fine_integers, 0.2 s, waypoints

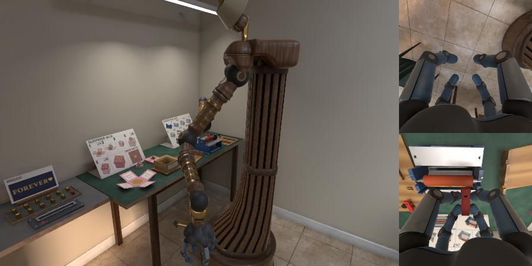R 329 -542 195, 1 -1 -100, 97 23 1, 29, tips 0 -25 178, 25 1 178, 2 24 178, -25 0 177. L 257 739 -3, 0 0 -100, 52 -86 0, 59, tips 0 40 179, 39 0 179, 0 -39 179, -39 0 179. Base. Camera 190 1549 826, 8 -95 -30, -100 -8 0
32920,-54210,19462,19435,24486,13,2923,0,-2453,17811,2501,113,17789,176,2430,17774,-2484,-50,17713,25652,73877,-319,30254,8401,-42,5921,0,3951,17864,3927,0,17864,0,-3930,17859,-3927,0,17859,0,0,0

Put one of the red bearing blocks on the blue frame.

33101,-50073,19187,19604,24501,-33,1393,100,-1563,17329,1205,-702,17140,-463,1306,17247,-1682,727,17312,25667,73911,-351,30237,8396,-51,5927,0,3965,17841,3978,0,17837,0,-3929,17843,-3957,0,17838,-3,20,3
